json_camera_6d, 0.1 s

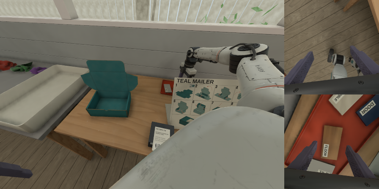R 321 -79 772, 0 71 71, 18 70 -69, 78. L -383 275 257, 0 71 71, 54 -60 60, 100. Base. Head -36 45. Camera 1348, 0 -71 -71
{"right": {"position": [0.321, -0.079, 0.772], "rotation": [0.983, -0.129, 0.128, 0.182, 0.696, -0.694], "gripper": 0.078}, "left": {"position": [-0.383, 0.275, 0.257], "rotation": [-0.844, -0.380, 0.378, 0.536, -0.598, 0.596], "gripper": 0.100}, "base": [0.000, 0.000, 0.000], "head": [-0.626, 0.784]}

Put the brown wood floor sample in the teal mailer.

{"right": {"position": [0.320, -0.063, 0.790], "rotation": [0.983, -0.132, 0.131, 0.186, 0.696, -0.693], "gripper": 0.078}, "left": {"position": [-0.383, 0.275, 0.257], "rotation": [-0.844, -0.380, 0.379, 0.536, -0.597, 0.596], "gripper": 0.100}, "base": [0.000, 0.000, 0.000], "head": [-0.626, 0.785]}
